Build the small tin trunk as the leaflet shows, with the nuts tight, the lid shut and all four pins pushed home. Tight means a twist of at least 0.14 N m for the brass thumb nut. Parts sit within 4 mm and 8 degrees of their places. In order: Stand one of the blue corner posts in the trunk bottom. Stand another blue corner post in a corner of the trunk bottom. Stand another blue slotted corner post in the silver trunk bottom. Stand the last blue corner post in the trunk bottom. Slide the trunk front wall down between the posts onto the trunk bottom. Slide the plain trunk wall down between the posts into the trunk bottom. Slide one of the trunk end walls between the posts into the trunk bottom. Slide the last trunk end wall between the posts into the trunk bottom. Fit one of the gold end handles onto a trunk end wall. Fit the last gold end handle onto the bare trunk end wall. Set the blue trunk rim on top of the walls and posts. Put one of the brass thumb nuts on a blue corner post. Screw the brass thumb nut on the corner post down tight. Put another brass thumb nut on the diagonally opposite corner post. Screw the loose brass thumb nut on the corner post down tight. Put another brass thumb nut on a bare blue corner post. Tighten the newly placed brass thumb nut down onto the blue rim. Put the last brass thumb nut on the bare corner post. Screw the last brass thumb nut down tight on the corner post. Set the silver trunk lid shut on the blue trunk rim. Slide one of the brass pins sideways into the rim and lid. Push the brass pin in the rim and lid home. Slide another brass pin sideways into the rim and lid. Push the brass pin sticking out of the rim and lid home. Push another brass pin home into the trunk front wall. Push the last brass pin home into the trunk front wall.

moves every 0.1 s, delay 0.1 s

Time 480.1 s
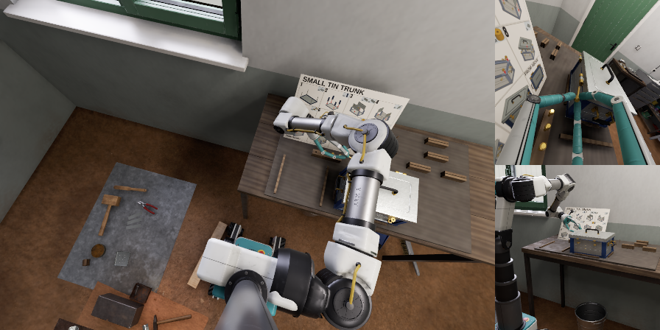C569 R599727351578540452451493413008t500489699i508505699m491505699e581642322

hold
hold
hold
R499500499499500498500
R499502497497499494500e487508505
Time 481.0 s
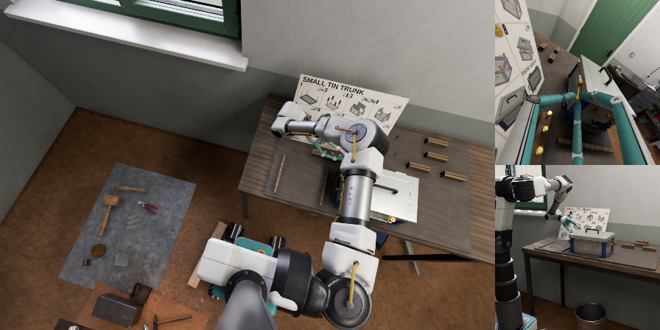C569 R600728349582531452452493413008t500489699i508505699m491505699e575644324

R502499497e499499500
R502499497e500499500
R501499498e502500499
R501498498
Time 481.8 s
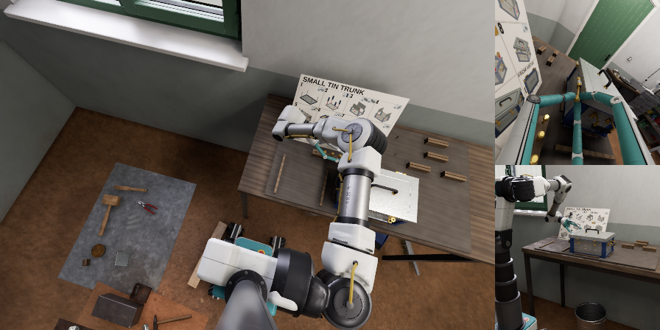C569 R602728348583528452452493412008t500489699i508505699m491505699e575644324

R503499497
R503499497
R503499496500499500500
R503498496
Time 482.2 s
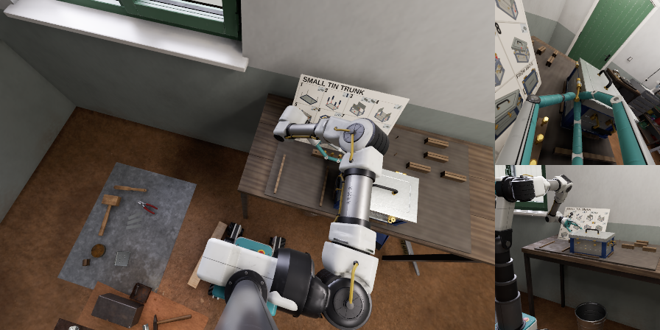C569 R603728348583528452452493412007t500489699i509504699m492504699e576644324

R503499496500498500500
R503499496t500508498i491495497m508493496
R503499497
R503499497
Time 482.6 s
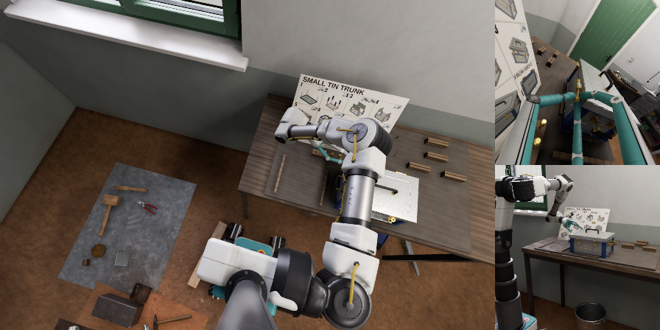C569 R605728347584528454454493412008t500489699i509504699m492504699e578643323

hold
hold
hold
Rt500507498i492494497
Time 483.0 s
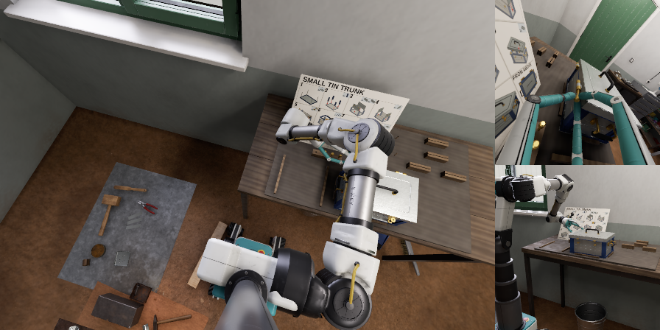C569 R606728346584528454454493411008t500489699i508504699m491504699e578642323

R499499500t500503499i496497499m504497499
R499500501t500499500i500501500m499500500
R499501502i501501500
R499502502t500498500i501500500m499501500
R499503502t500497500i502500500m499501500
R499503502t500496500i502500499m497502499
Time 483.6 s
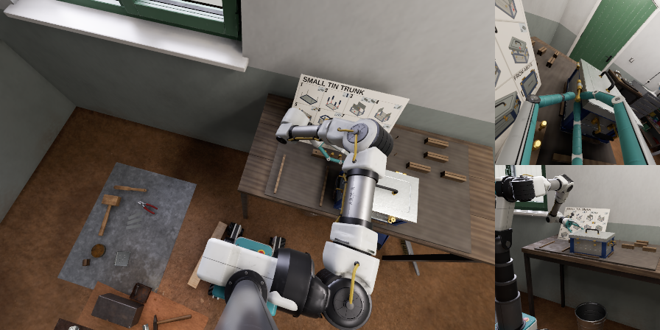C569 R606729347584528454454493412012t500487699i511507700m489505699e578643323

Ri502500499
R498500500i501500499m498501500
R496499500
R494499501
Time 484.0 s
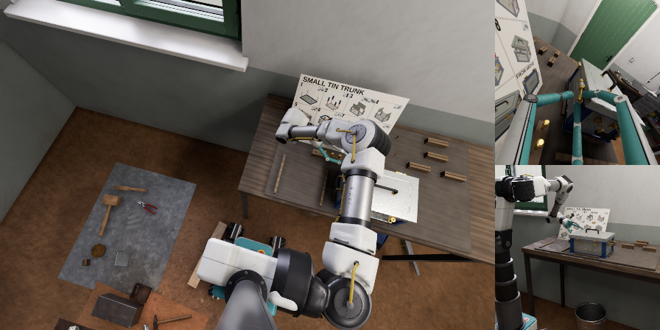C569 R606730348584528454454493411019t500484699i514508699m487507699e578644323

R491499502
R489498502i499499499
R489498502i499499500
R490498501i499500500
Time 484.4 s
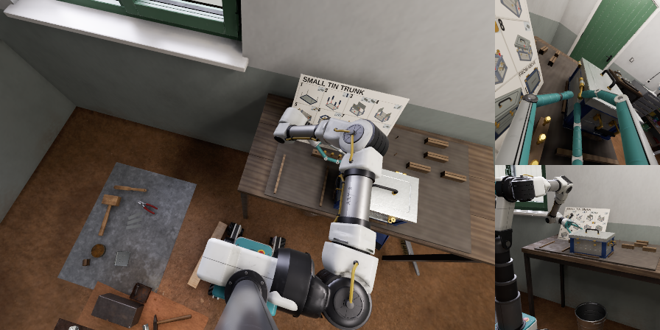C569 R603730348584528454454493411019t500484699i514507699m486507699e576645324

R493498501i501501501m499501500
R496498500t500499500
Ri501501500
Ri501501500
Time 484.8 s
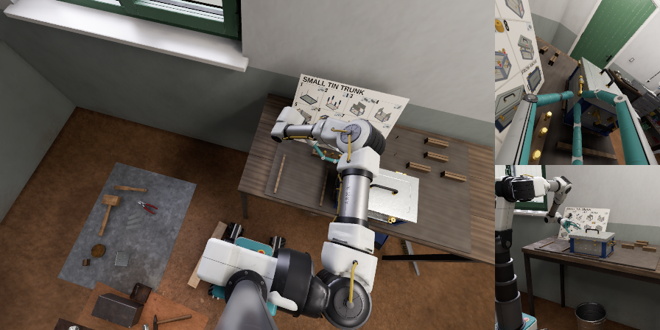C569 R601729349584528454454493411020t500483699i514508699m485508699e575646324

hold
Rt500502500i498499500m502499500
R497499499501501503500t500504500i496498500m504498500
R496500500503503505500t500504500i496498500
R494501500504504508500t500504500i496498500m504498500e506493498
R494501501505505508500t500504500i496498500m504498500
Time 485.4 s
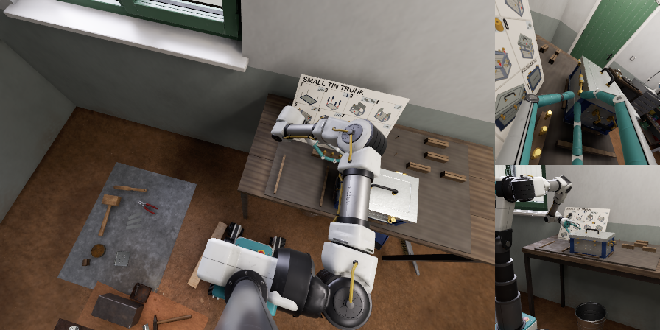C569 R601730349583531453453492412014t500486699i512507699m488507699e576645324

Rt500504500i496498500
R499499499502502503500t500504500i496498500m504498500
R501499498t500504500i496498500m504498500
R502499498t500504500i496498500
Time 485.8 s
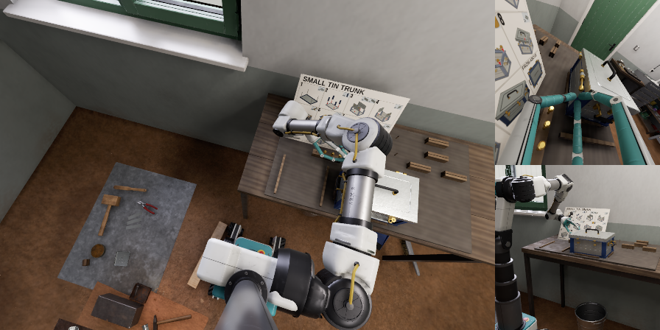C569 R599730349578539451450493414004t500491699i507504699m492504699e577642323

R502499498t500504500i496498500m504498500
R502499498t500502499i497498499m503498499
R502499498t500505498i493496497m507496497
R503498498m507496497
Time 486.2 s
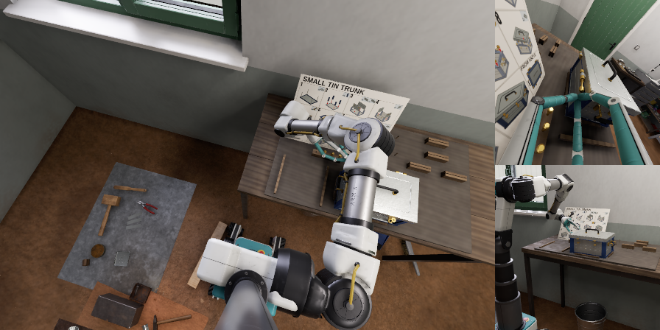C569 R600731349578539451450492414000t500494700i505503700m494503700e578642323

R504498498
R505497497
R505496497
R505496497
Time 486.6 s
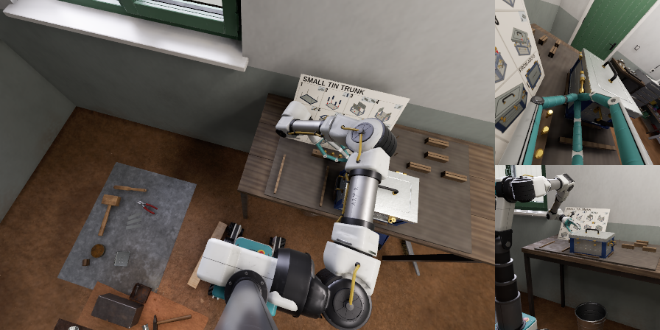C569 R602730348578539451450492414000t500494699i505503700m495503699e580641322

R505496497
R505497497
R505497497
R505498497
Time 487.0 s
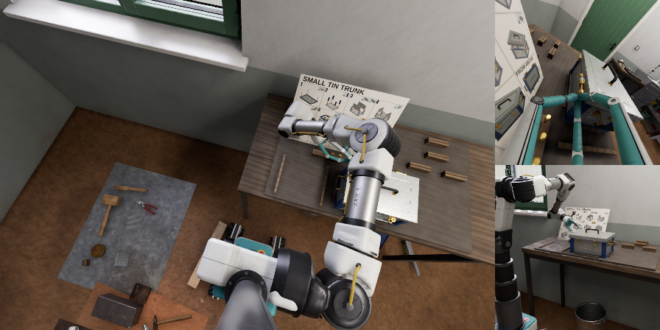C569 R604729347578539451450492414000t500494699i505503700m495503699e581640322

R506498497
R506498497
R505498497
R504498497
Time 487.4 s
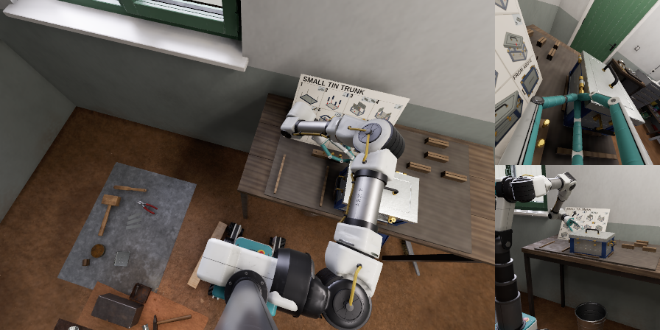C569 R606729347578539451450492414000t500494699i505503700m495503699e583640321

R503499498
R502499498
R502499498
hold
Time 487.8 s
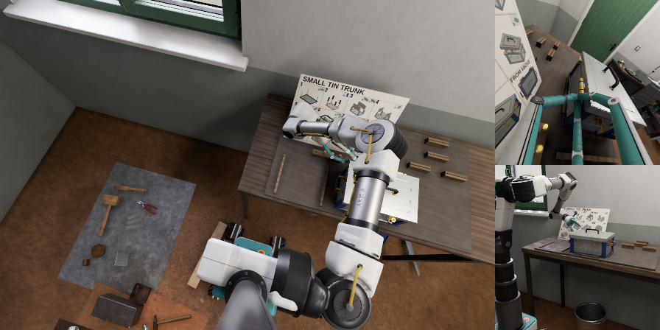C569 R608729346578539451450492414000t500494699i505503700m495503699e584639320

R501498499
R501499499
hold
Ri494496498
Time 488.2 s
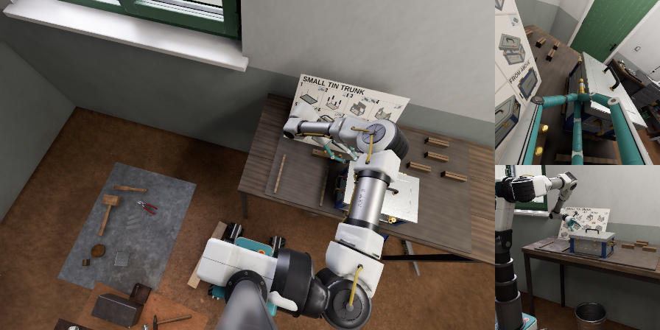C569 R609729346578539451450492414000t500494699i504503699m495503700e585639320

Ri495496498m506497498
R500498498
hold
hold
R497493502e495496501
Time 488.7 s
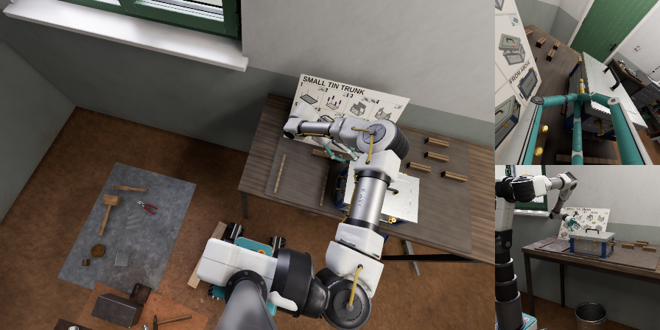C569 R609729346578539451450492414000t500494699i504503699m494503700e585639320

R492485506m506497498
R491473508i495497498
R492463505
R496459502
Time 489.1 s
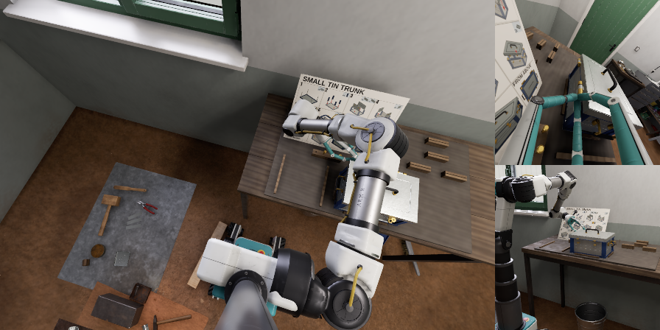C569 R607725348578539451450492414000t500494699i505503700m495503700e583636320

R499461499
R499472499e501483496
hold
hold
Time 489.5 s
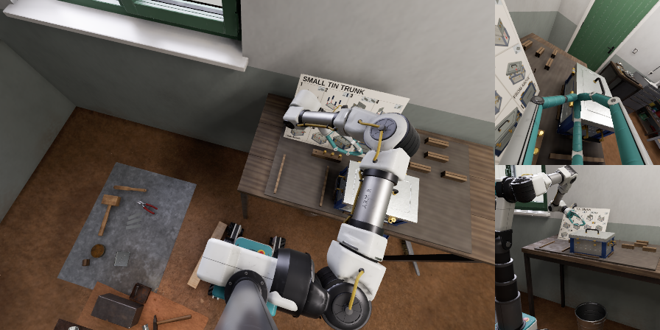C569 R607713348578539451450492414000t500494699i505503700m495503700e585628318

hold
R499499499
hold
B499497500
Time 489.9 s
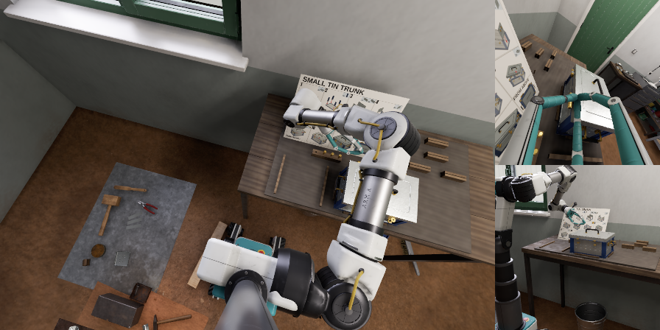C569 R607712349578539451450492414000t500494699i505503700m495503700e584628318

B498489500
Rt500504499 B495478500
B493467500
B490457500
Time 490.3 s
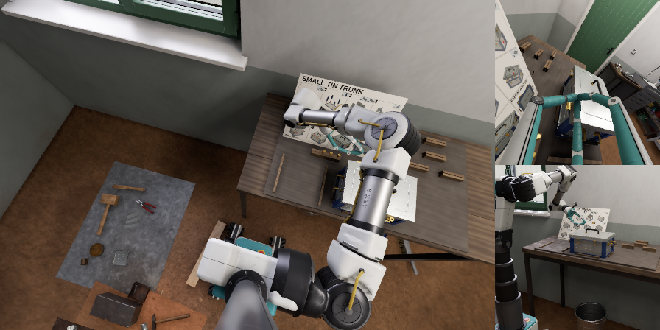C569 R609711348578538451450492414000t500494699i505503700m495503700e588627317

B488448500
B487441501
B486437501
B485434500
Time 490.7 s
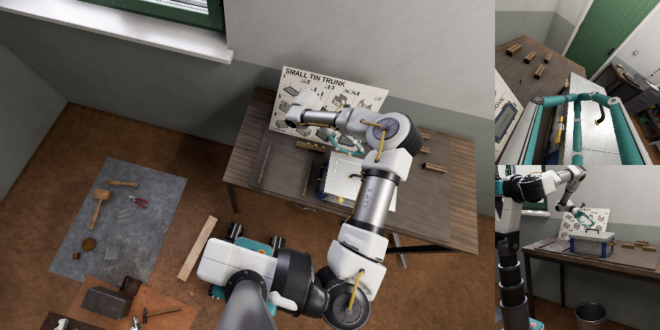C569 R610712348578539451450492414000t500494699i505503700m495503700e589627317

B484433500
B484432500
B485434500
B486436500
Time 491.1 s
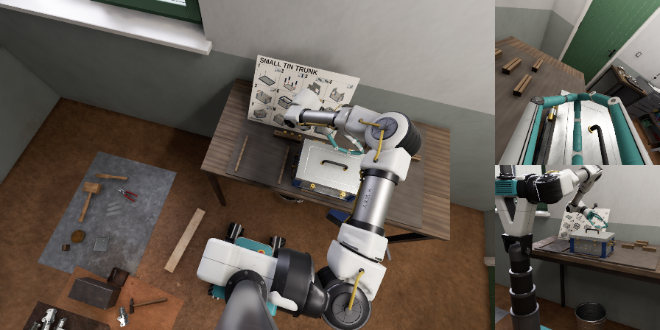C569 R607712348578539451450492414000t500494699i505503700m495503700e585627318

B487441500
B488448501
B490456500
B492466500
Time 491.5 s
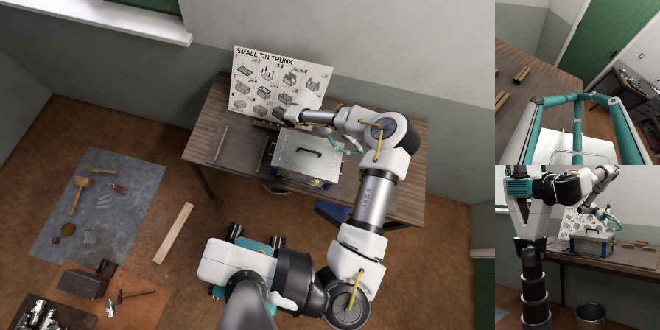C569 R606712349578539451450492414000t500494699i505503700m495503700e582628319

B494476500
B497486500
hold
hold
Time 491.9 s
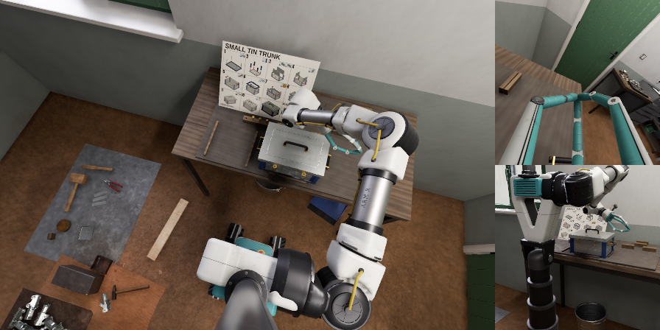C569 R604712349578539451450492414000t500494699i505503700m495503700e580628320

hold
hold
hold
hold
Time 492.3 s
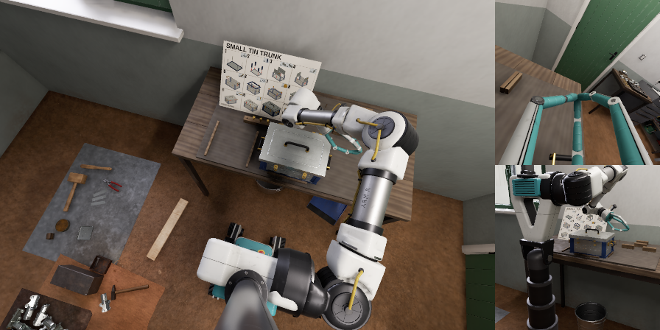C569 R606712349578539451450492414000t500494699i505503700m495503700e583628319

hold
hold
hold
hold
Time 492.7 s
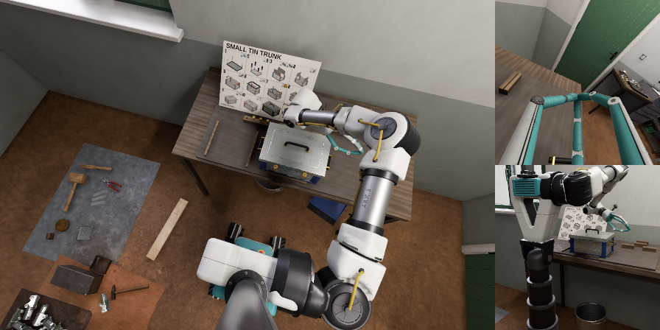C569 R607712348578539451450492414000t500494699i505503700m495503700e584628318

hold
B508502500
B522505500
B534508500
B535509500
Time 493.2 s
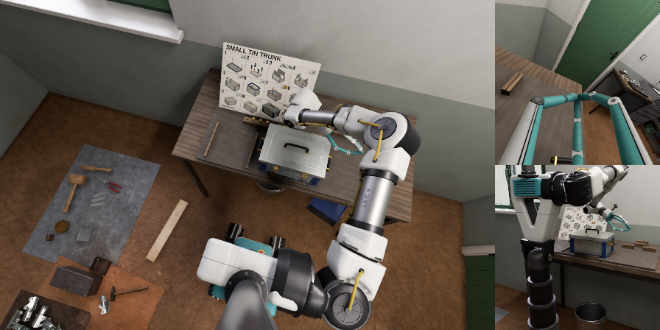C569 R607711350578539452450493414000t500494699i505503700m495503700e584628321

B526507500
hold
hold
hold
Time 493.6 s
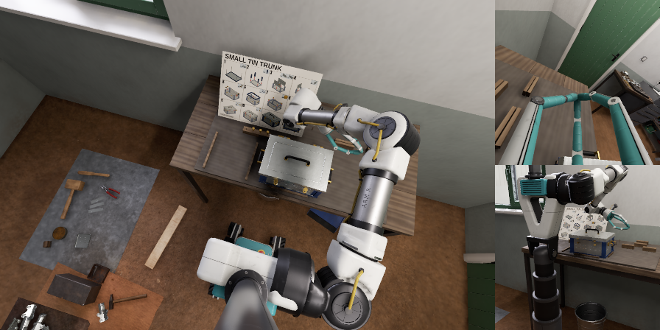C569 R607712348578539451450492414000t500494699i505503700m495503700e585627317

hold
hold
hold
R497498499
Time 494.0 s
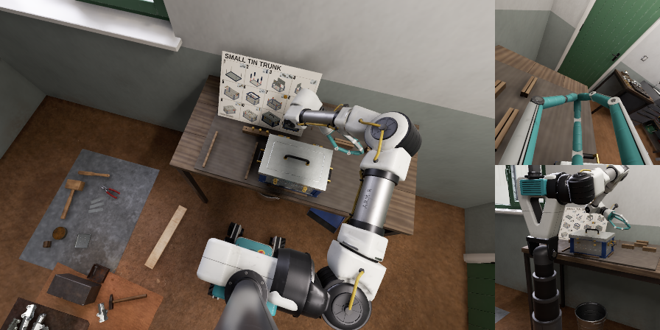C569 R607712348578539451450492414000t500494699i505503700m495503700e584627318

hold
hold
R492494502500500501500
R484489506501501503500t500501499i498498498m502498498
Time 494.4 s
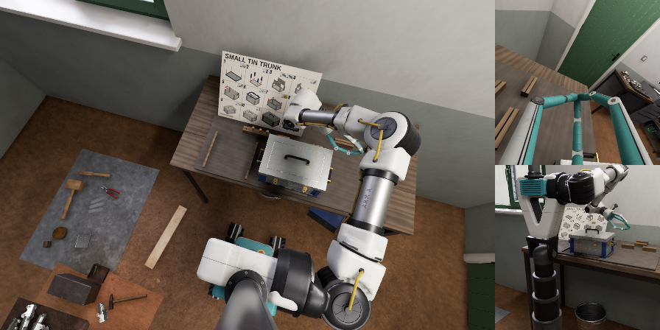C569 R607712348578539451450492414000t500494699i505503700m495503700e584628318

R472490511502501506500t500493499i506503499m495503499
R463495515502502509500t500487500i512507500m489506500
R454501520503503513500t500488501i512507501m489507501e480506509
R449504523503504517500i507504501e480507508
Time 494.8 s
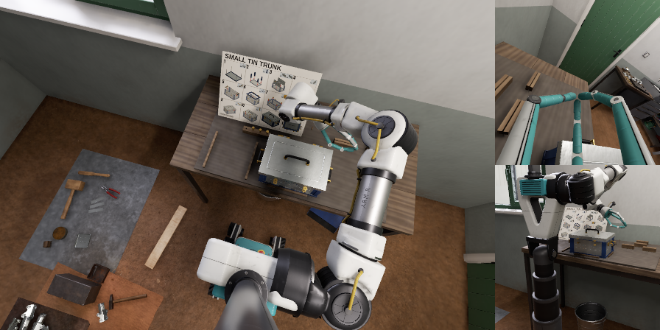C569 R599710352575545451449491414011t500487699i510506699m490505699e581627319

R448506523505504519500t500498500e483508508
R450506522505504521500e488507505
R453505520506504521500
R456504519506504521500
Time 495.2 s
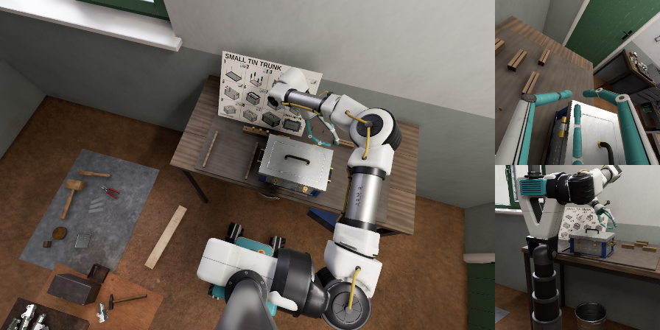C569 R581713360561561450448484416026t500480700i517510700m483510700e575629322

R458504518506504521500
R459505517506503521500e499507502
R460504517507503521500e502506501
R461505517507503521500e502506501
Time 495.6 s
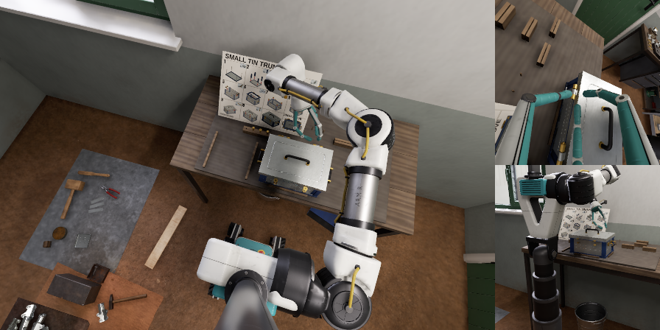C569 R565716367541578453450476417026t500480699i517510700m483510700e574631322

R461505517507503521500e503506500
R461506516507503522500e505507500
R460506517508503521500
R460506517508503521500
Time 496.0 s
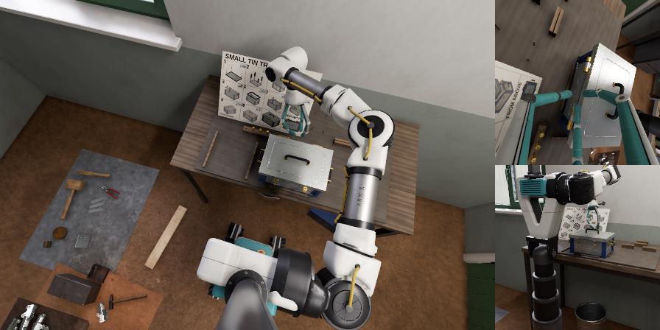C569 R550719373518589458454470416026t500480699i517510700m483510700e575632322

R458506517509503521500
R456507518509503521500e506513501
R454508519509503520500e503515501
R451510520509502520500e497516504
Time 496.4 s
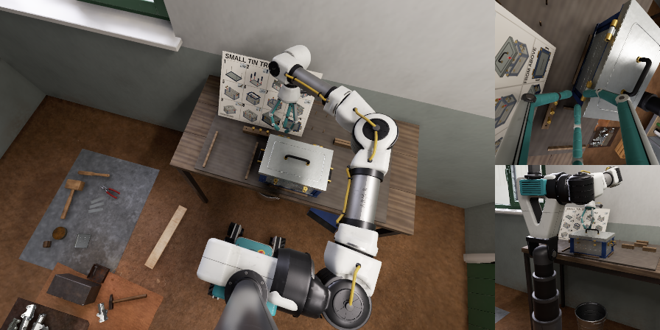C569 R534722380493594467459467415026t500480699i517510700m483510700e578636322

R448513521509502518500
R449517521508502516500
R456522518506502512500
R467526514504501508500
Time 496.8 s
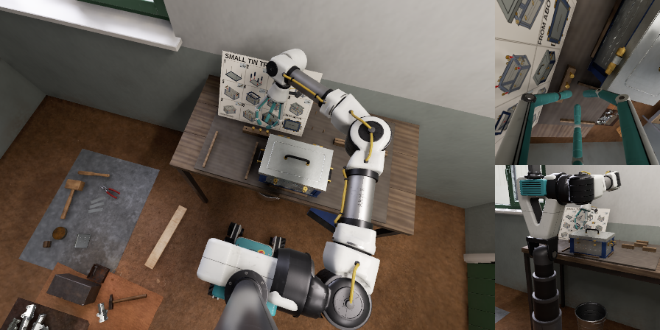C569 R515726388472593477464467413026t500480699i517510700m483510700e576642323

R480526508503501505500e488521504
R489522503e493515502
R496513500e497509501
Re497504501
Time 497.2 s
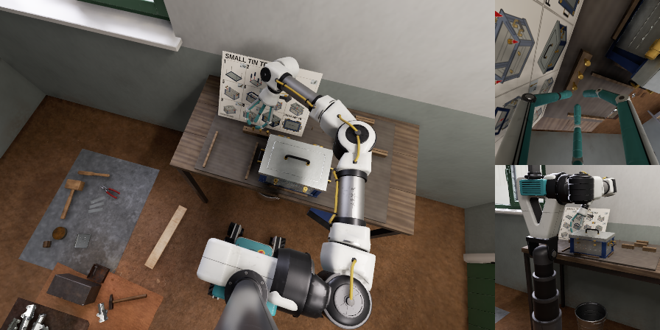C569 R506736392464591480465468412026t500480699i517510700m483510700e572649325

hold
hold
hold
hold
